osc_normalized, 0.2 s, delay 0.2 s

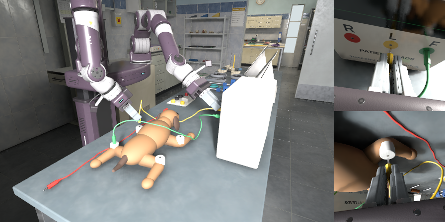R 334 -262 950, 36 48 -80, -81 59 -1, 11. L 610 -133 997, 78 -4 -62, -5 -100 0, 10. Base. Camera 773 -854 1257, -43 83 -36, 89 46 0

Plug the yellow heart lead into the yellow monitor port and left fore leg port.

[0.000, 0.004, -0.043, 0.000, 0.000, 0.000, 1.00, 0.040, -0.003, 0.003, -0.008, -0.005, 0.001, 1.00, 0.000, 0.000, 0.000]
